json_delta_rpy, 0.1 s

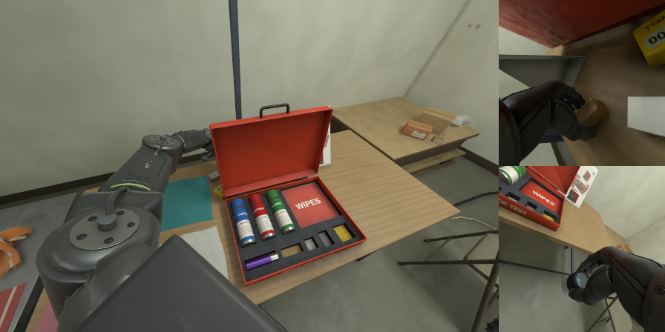R 389 -380 161, 0 0 -100, 91 42 0, 29, tips 13 18 104, 18 59 105, 4 60 105, -11 53 102, -23 55 92. L 551 483 29, 15 12 -98, -47 88 4, 44, tips 13 -11 105, 18 -67 105, 4 -68 106, -10 -69 102, -23 -69 92. Base. Head 35 46. Camera 119 47 645, 57 40 -72, 58 -82 0

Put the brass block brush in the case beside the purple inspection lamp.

{"right": {"grip": 0.17}, "left": {"grip": 0.53, "thumb": {"thumb_x": -0.1, "thumb_y": -1.7, "thumb_z": 0.0}, "index": {"index_x": 0.0, "index_y": 1.2, "index_z": 0.0}, "middle": {"middle_x": 0.0, "middle_y": 1.4, "middle_z": 0.0}, "ring": {"ring_x": 0.0, "ring_y": 1.4, "ring_z": 0.0}, "little": {"little_x": 0.7, "little_y": 1.3, "little_z": 0.8}}}
